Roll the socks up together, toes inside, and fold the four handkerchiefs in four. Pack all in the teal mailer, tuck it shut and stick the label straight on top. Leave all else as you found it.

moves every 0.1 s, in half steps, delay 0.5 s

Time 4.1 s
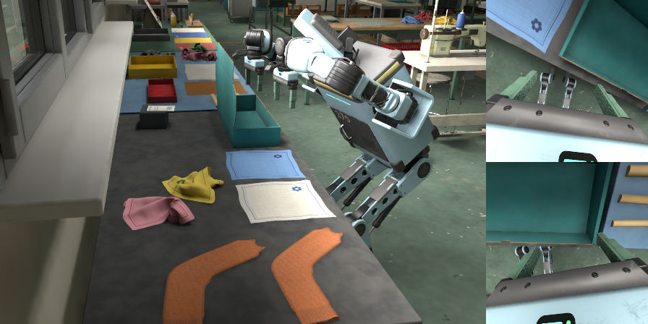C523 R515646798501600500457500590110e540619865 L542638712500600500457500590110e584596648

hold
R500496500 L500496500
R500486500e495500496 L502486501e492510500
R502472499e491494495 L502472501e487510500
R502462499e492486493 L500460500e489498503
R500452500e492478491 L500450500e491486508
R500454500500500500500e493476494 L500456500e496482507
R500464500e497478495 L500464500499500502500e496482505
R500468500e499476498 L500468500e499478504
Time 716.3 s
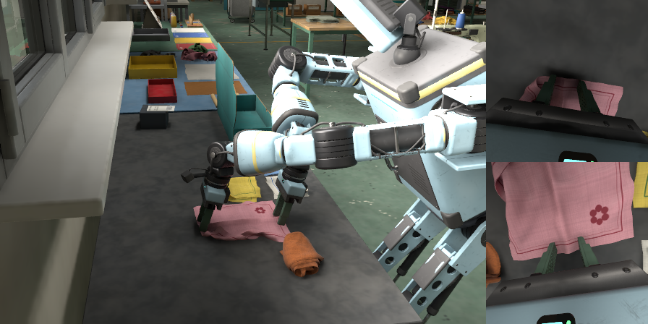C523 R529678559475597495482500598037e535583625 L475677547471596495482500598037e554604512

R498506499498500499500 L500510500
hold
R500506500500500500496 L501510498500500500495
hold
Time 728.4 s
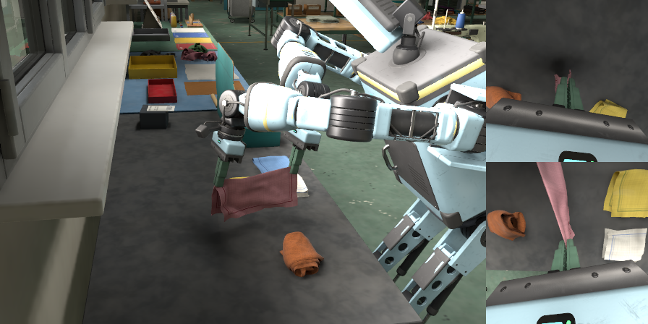C523 R539643561481598491462501592003e538563636 L489642539477597489462502593002e560581496

R532506468499500498500 L530502467
R532504468497500497500 L532504468498500501500
R532506470 L530506469495500503500
R524514474 L524514476
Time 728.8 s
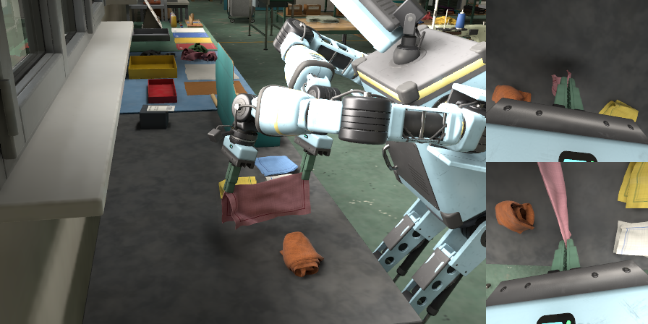C523 R546644553484598490461503592003e540564629 L496643532475596487461503592002e565580487

R517524476 L517524478
R512528479 L512530479
R511528482e499524481 L509528482
R502524499497500497500e486532504 L504524499498500499500
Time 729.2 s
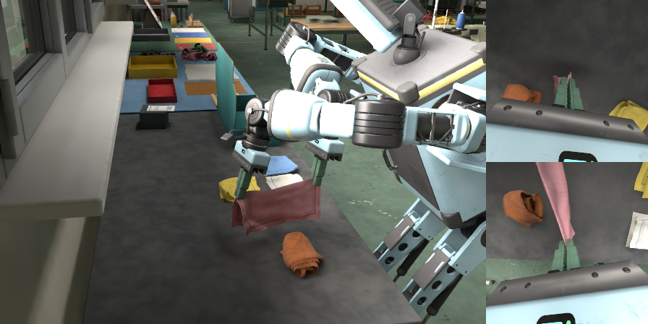C523 R552645547485598489462505592003e541565624 L502644526474595484461504592002e569579481

R495518517495500496500e480524525 L495518517496500499500e481498524
R488516528494500498500e480516534 L488516528494500498500e474498532
R487516530494498498500e484508533 L487514530492500498500
R487520530493500496500e481510542 L489520530490500497500
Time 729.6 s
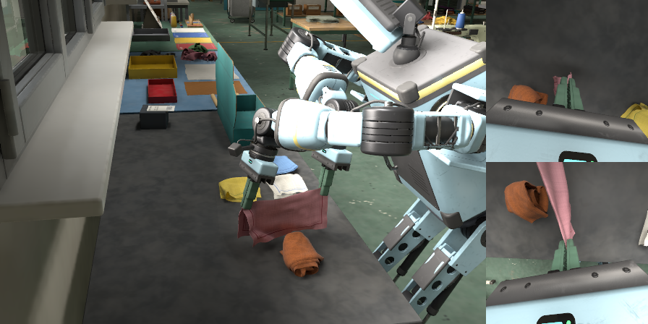C523 R556650542486598489462505592003e542568617 L505649521473595483461505592002e572581476

R487518532489500495500 L487520532488500499500
R486520535485500494500 L488520534485502496500
R486520535485500494500 L486520533485502496500
R486522533485500494500 L486522533484500497500
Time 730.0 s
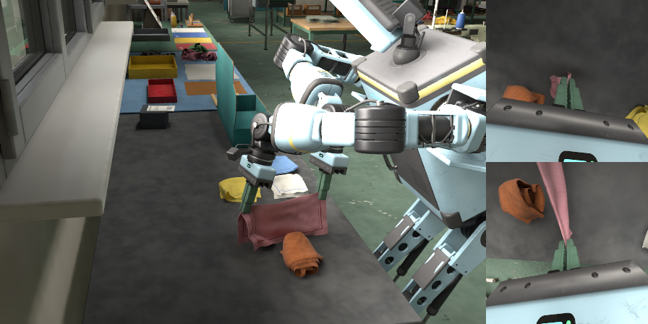C523 R554654547487598485461509592003e538574623 L504654525475595479461509592002e568582481

R487524530485500494500 L489524532482500497500
R487526532485500494500 L489524530483502495500
R487524532483500493500 L489524530483502495500
R490526528483500493500 L490524528483502495500
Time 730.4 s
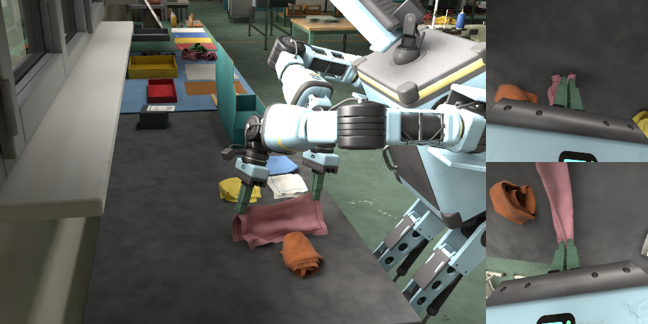C523 R551658553491597477462518591003e535576631 L501657531477593471462518591002e563584490

R490526526483500493500e498528551 L490526526482502497500
R491526524485500494500 L489528524484502497500e488522563
R489526524485500496500 L489526522485502496500
R492520521487500496500 L492518519487500496500
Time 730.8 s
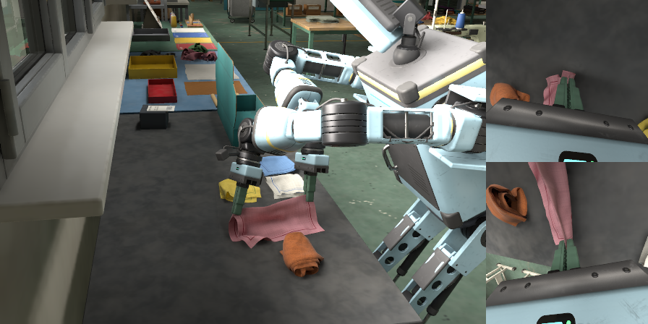C523 R548664561497593464464532587003e531584648 L498663539480589459464532587002e556589506

R493516517489500495500 L496516515488500497500
R495512511491500495500 L494512513490502499500
R495514511493500496500 L494512513490502497500
R494512513492500498500 L494512513490500497500
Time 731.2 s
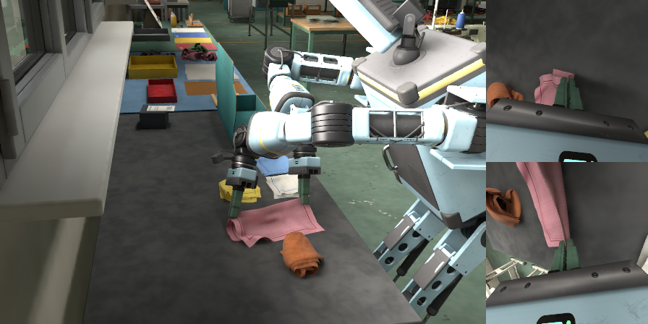C523 R547669565500589455465543584003e530588657 L496668544482584449466543584002e553593516

R494510513492502498500 L497512512492500498500
R498508508494502498500 L498506508
L499502502
hold
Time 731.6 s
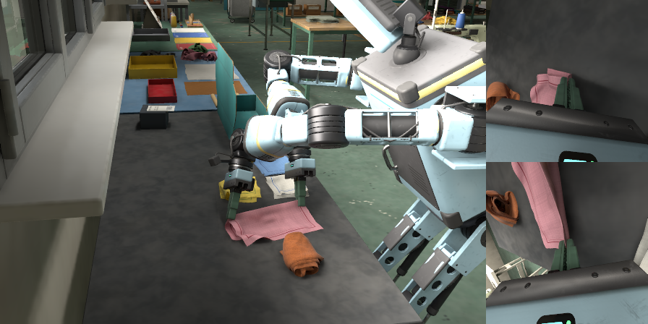C523 R545673569503585448467550580003e531594665 L495672547483580442467551580002e553597526

hold
hold
R498496501500498500511 L499498502498500499511
R498494501500498500524 L499494502498500499524
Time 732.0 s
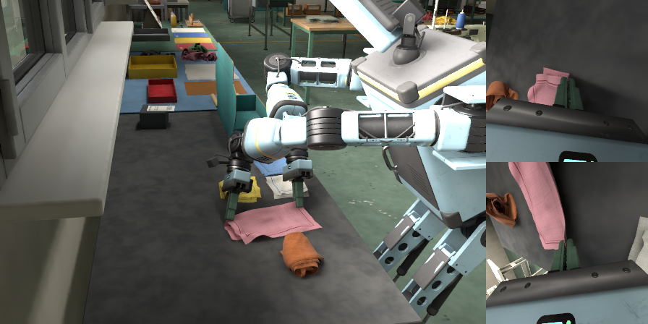C523 R544674571504583444469554578003e532597670 L494674549484578439468554578003e553601533

R497494503 L499494504500500500500
R499494504501500498515 L499494504500500500520
R497494503 L499494502500500500500
R498492501502498501500 L499492502502500501500
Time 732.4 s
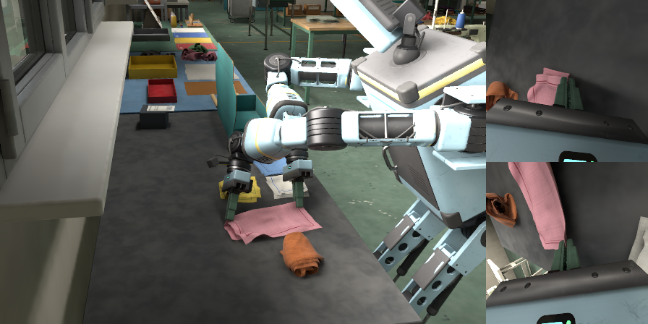C523 R544674571504583444468554578011e532597670 L494674549484578439468555577005e553601533

R499480504507494506500 L499480504508500502500
R499468504512492510500 L498466506515498504500
R499462504515490513500 L496458505519498506500
R498460506517488513500 L496462505520498504500e502462463
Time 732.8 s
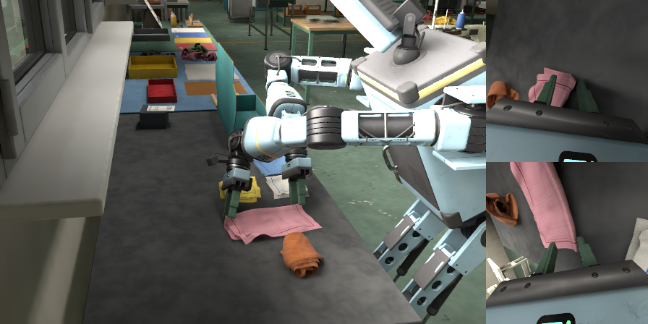C523 R544673571505583444468554578040e532595671 L494672550484578439468555577040e553600533

R496460505517488513500 L496462505520500504500
R494460505517488513504 L498462501520500504503
R493466502518482511500e506454473 L502472480520500502500
R488474497516476509504e505462468 L505482456521502500500
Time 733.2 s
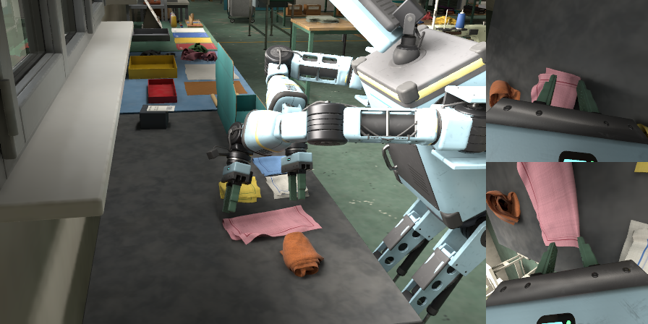C523 R543668572503586449462548579040e532590670 L493667551483582445466548581040e553597530

R485478496516474509500 L504488443521504500500
R485476496516474511504 L504488443519506499503
R486476498518472511500 L506488445519506499500
R486476498518472511504 L506486445520504497500
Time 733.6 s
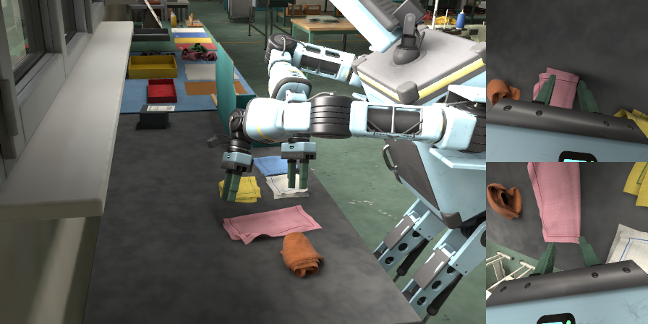C523 R542658573498592462448532579044e533577663 L493658550480589459465533588043e554588518

R484478497516472511500 L504488443520504497500
R484476497516474511504 L504488445521506500504e532498432
R485476496516474509500 L506486445519506499500e535494437
R487478496516474509500 L507486448517504499500
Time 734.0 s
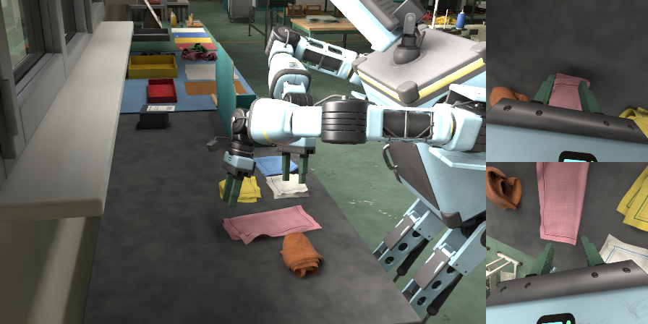C523 R540654573498596471433520571052e534573659 L494656539479594472468521593046e557586503

R490486499510484507500 L503492468513502500500
hold
R499500502500500500500 L499500502
hold
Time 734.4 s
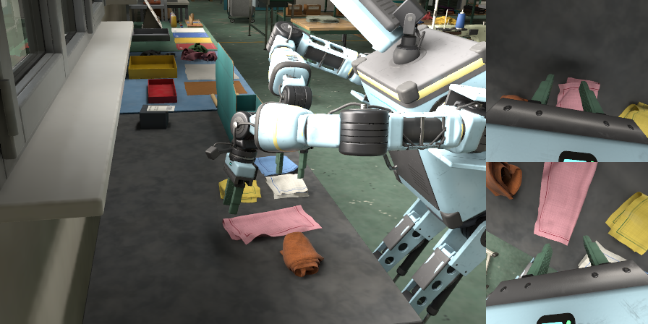C523 R536648572495599484417505555060e535568652 L495652526479597489473505596050e565585484

R499502498500498500500 L502498494499502498503
R493510488502488501500 L516496475499512498500
R489518480504476499500 L529492456501522496500
R488522478504470499500e494522471 L535488444501526496500
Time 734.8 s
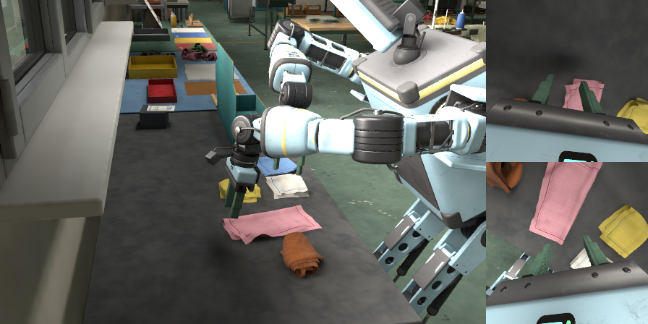C523 R535646572493599488413500549060e535567650 L496651522479598495474500596050e568586479

R486522477504470499500e496518472 L536486442499526496500
R486522477504470499500 L537488444500526494500
R488524478504470499500 L537490446500526494504
R486522477504470499500 L537490444500526494500
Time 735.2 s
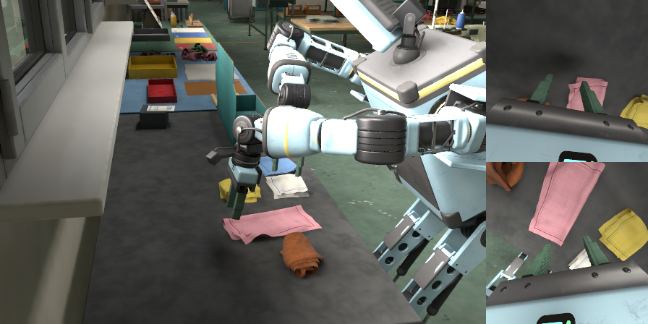C523 R534648570494599489410500543060e535568649 L498651518480598495480501598053e570586478

R486522477504470501500 L537488444500526494505e544496465
R486522477504470501500 L537488444499526496500e545492467
R487522480504470499500 L537488444499526496507
R486520477504470499500 L537488444500528494500
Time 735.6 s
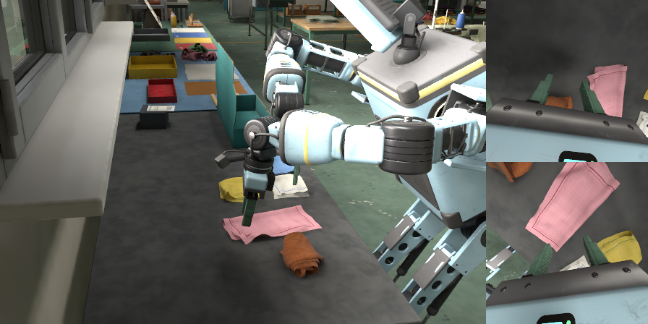C523 R530653565498600491402500519060e533574642 L507648505484599499502501600053e581586465

R485524479504470499500 L539490445500528494504
R489526482504474501500 L542490443499528496500
R492528485503480503500 L546492441497532495503
R494528486503484503500 L549492439497534495500
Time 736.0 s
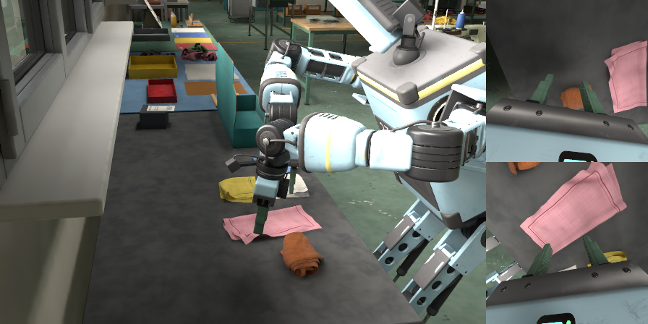C523 R527658560500600494400500496060e533580636 L515645492487599502522501598060e591585458

R493528488502484501500e505514476 L551492438497534495503e552500478
R493530488502484501500 L550492437497532495500
R493528488502486501500 L548492441497532495505
R496528493502490501500 L542498448495534494500
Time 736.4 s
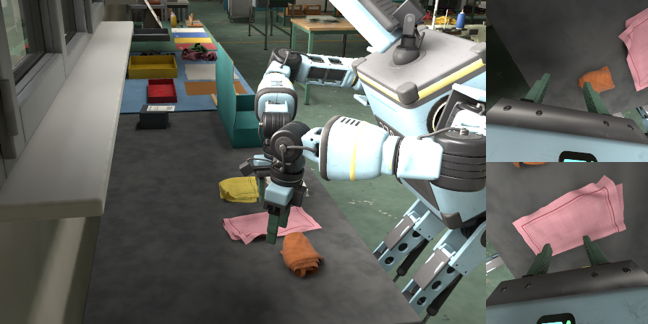C523 R525664556501600497403500476060e533586630 L524643480491600504544500590067e601587452

R499526498 L534500456495534494505
R500524500 L531500459495532494500
R500522500 L528500462495528496500
R500514500 L517500476497518497500
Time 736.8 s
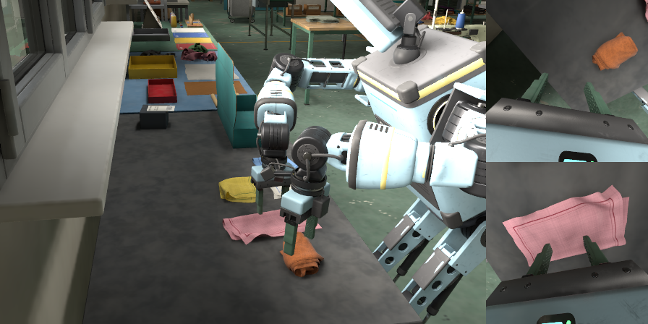C523 R524669553501600499406500466060e534589626 L534641468495600504562500578074e610587448

hold
L500500500498500499500
hold
hold
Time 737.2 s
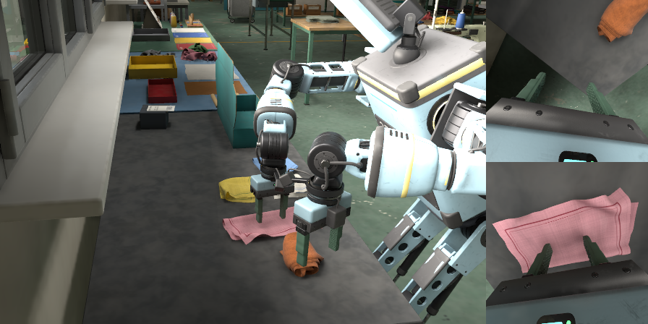C523 R523675553501600500407501463060e535593624 L542641458499600501580500561080e617589446

hold
R500504500
R500506500
R500508500
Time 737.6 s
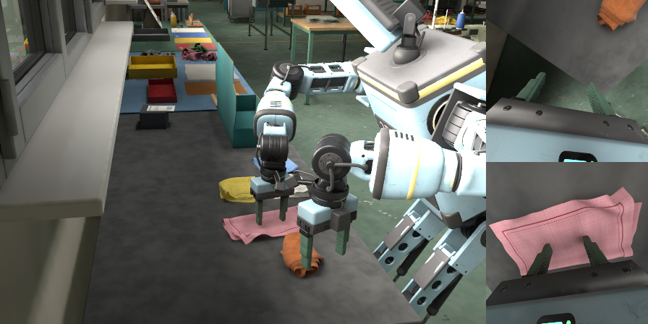C523 R523676553501600500407500463060e535594623 L543641457500600500583500556080e619589446

R500508500
R500508500
R500508500
R500508500
R500508500
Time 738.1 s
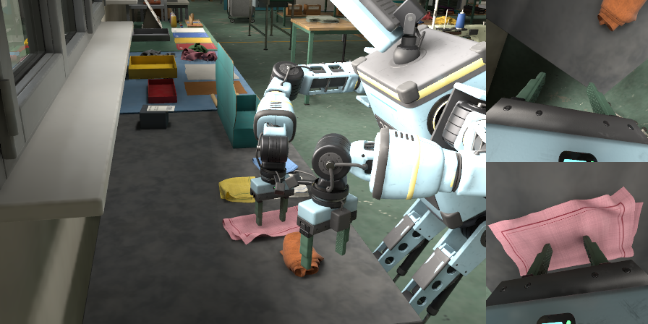C523 R523677553501600500407500463060e535595623 L543641457500600500583500556080e619589446

R500508500
R500508500500500500492 L498500499
hold
hold
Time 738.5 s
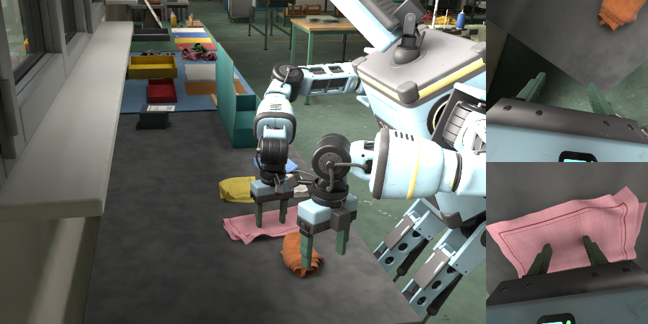C523 R523678553501600500407500463060e535596623 L543641457500600500583500556080e619589446

hold
R500508500499500502495
hold
R500506500499500502494
hold
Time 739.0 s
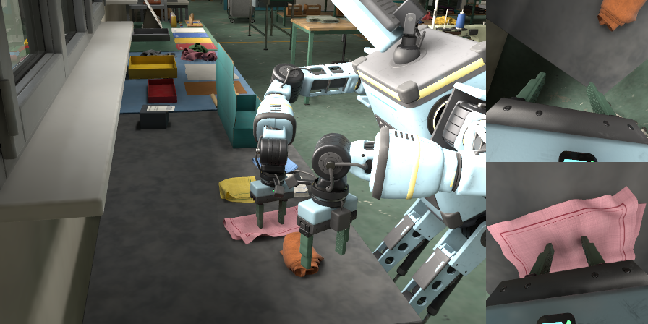C523 R523678553501600500407501463053e535596623 L543641457500600500583500556080e619589446

R498508501500500500494
hold
R499506502499500502494
hold
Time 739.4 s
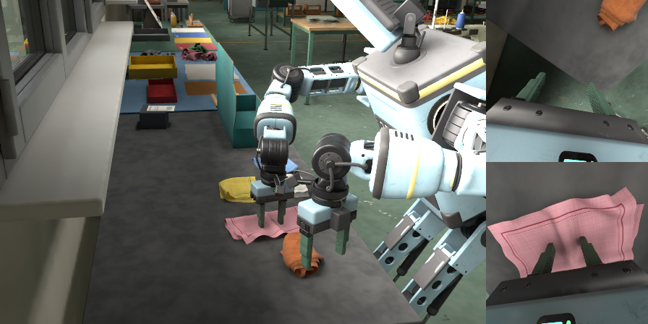C523 R523678553501600500407500463048e535596623 L543641457500600500583500556080e619589446

R498508499500500500495
hold
R499508502500500500494
hold
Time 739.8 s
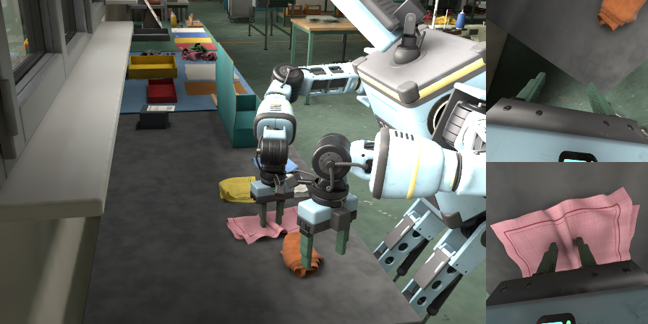C523 R523678553501600500407501463037e535596623 L543641457500600500583500556080e619589446

R499506502499500502493
hold
R500508500500500500494
hold
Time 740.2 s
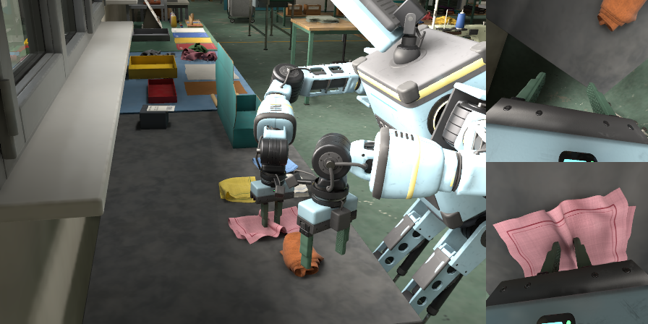C523 R523678553501600500407501463027e535596623 L543641457500600500583500556080e619589446

R500508500500500500497
hold
R499506502500500500495
hold
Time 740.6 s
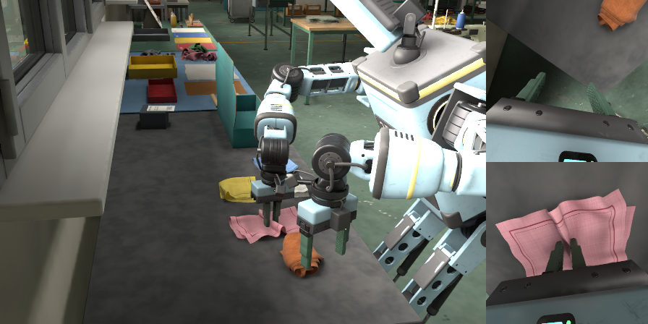C523 R523678553500600499407500463015e535596623 L543641457500600500583500556080e619589446

R500508500
hold
hold
hold
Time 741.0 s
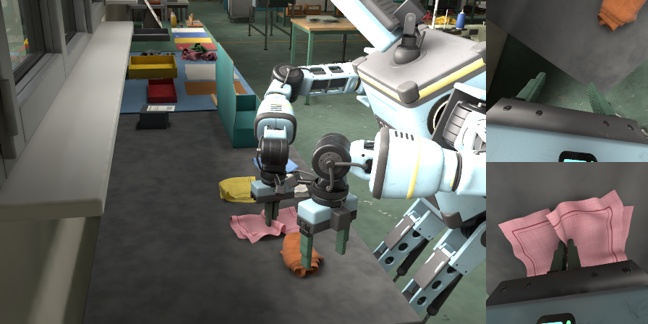C523 R523678553500600499407500463005e535596623 L543641457500600500583500556080e619589446

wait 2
R500490500
R498478501
R498470501
R499468502502500501500
R500468500
R500466500502502499500
R501458502501506498500
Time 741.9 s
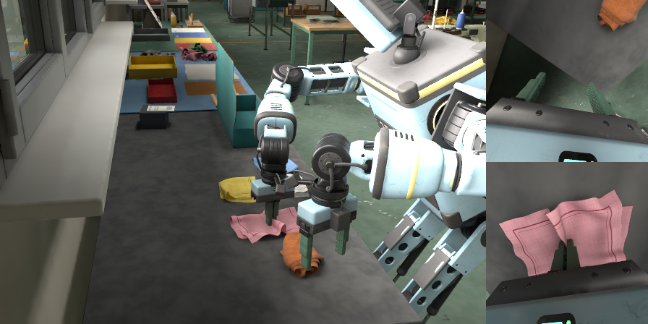C523 R523677553500600499407500463003e535596623 L543641456500600500583500556080e619589446

R501450504500508500500e501462511
R501446502500510500500
R503446503500510500500
R503446503500510500500
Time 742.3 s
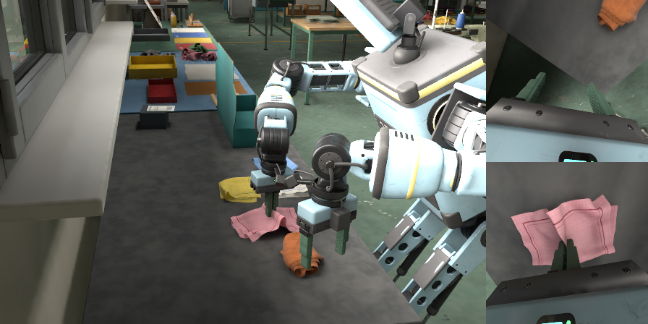C523 R523670553500600500407500463003e534592624 L543641457500600500583500556080e619589446

R501446502500510500500
R501446502501510498500
R503450503501510498500e506468508
R501470502
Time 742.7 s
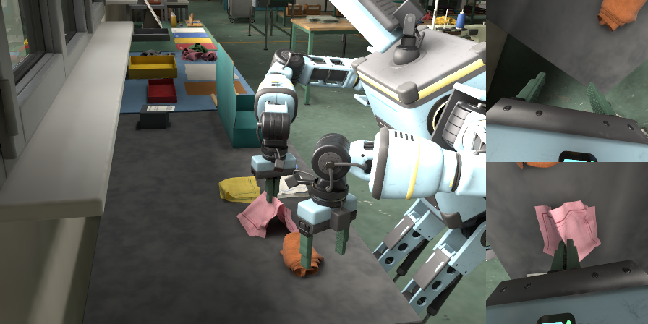C523 R523659553500600500405500470003e535585626 L543641457500600500583500556080e619589446

R499490502500502500500
hold
hold
hold
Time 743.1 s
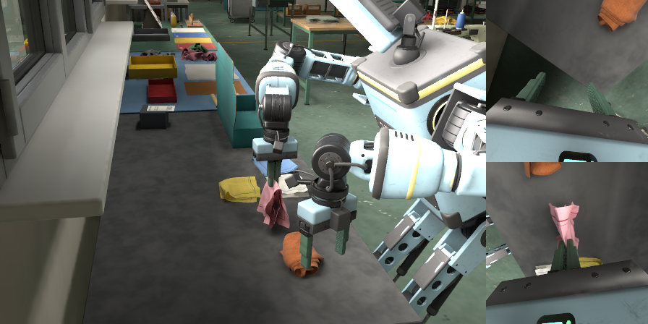C523 R524647554500600500403501477003e535579628 L543641457500600500583500556080e619589446

hold
hold
hold
hold
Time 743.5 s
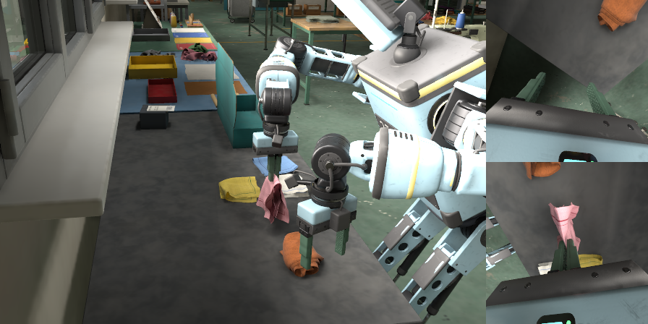C523 R524645554501600500402501479003e536576628 L543641457500600500583500556080e619589446

hold
hold
hold
hold
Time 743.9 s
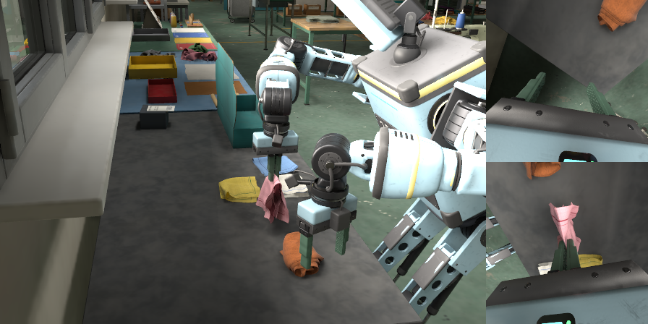C523 R524645554501600500402501478003e536576628 L543641457500600500583500556080e619589446

hold
hold
hold
R502492513500512500500
